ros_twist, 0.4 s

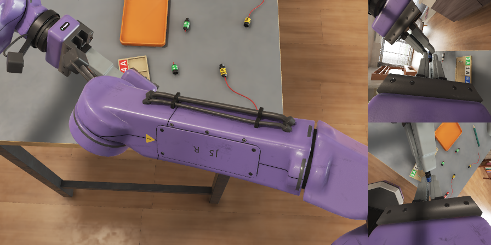R 490 -120 157, 51 -9 -86, 62 -66 43, 11. L 520 -88 164, -61 -74 -29, 2 35 -94, 11. Camera 200 -170 769, 36 -4 -93, -11 -99 0

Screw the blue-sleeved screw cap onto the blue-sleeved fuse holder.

right_twist: {linear: {x: 0.006, y: -0.007, z: 0.002}, angular: {x: 0.58, y: 0.74, z: 0.27}}
right_gripper: {position: 0.000}
left_twist: {linear: {x: -0.001, y: -0.001, z: 0.001}, angular: {x: -1.31, y: -1.61, z: -0.63}}
left_gripper: {position: 0.000}
